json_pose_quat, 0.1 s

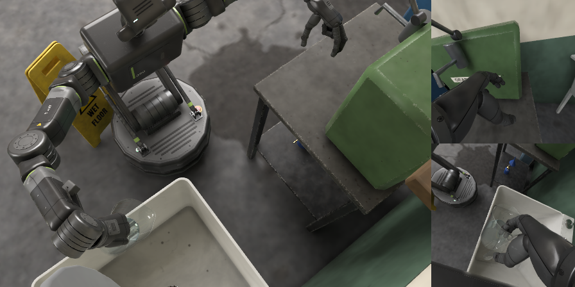R 549 -388 1042, -20 -45 -87, 19 85 -49, 42, tips 15 15 124, 24 71 126, 7 72 126, -10 43 56, -22 42 51. L 479 399 1077, 34 -36 -86, -90 -40 -19, 78, tips 15 0 124, 24 -93 125, 7 -93 125, -10 -40 66, -22 -39 59. Camera 811 -218 1978, -28 20 -94, 60 80 -1
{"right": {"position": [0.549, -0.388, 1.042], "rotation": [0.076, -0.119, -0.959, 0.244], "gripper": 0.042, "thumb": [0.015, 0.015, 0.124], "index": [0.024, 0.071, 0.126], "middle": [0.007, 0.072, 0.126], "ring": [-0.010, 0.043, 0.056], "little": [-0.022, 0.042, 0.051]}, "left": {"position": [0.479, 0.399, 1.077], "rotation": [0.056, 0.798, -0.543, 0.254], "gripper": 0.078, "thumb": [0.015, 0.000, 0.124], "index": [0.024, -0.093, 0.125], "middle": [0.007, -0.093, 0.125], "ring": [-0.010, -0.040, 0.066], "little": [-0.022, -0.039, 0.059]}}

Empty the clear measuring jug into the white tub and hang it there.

{"right": {"position": [0.573, -0.402, 1.043], "rotation": [0.070, -0.084, -0.927, 0.359], "gripper": 0.027, "thumb": [0.018, 0.052, 0.113], "index": [0.022, 0.051, 0.120], "middle": [0.005, 0.053, 0.118], "ring": [-0.010, 0.044, 0.055]}, "left": {"position": [0.479, 0.399, 1.078], "rotation": [0.056, 0.798, -0.543, 0.255], "gripper": 0.079, "thumb": [0.015, 0.000, 0.125], "middle": [0.006, -0.094, 0.126], "little": [-0.021, -0.039, 0.059]}}
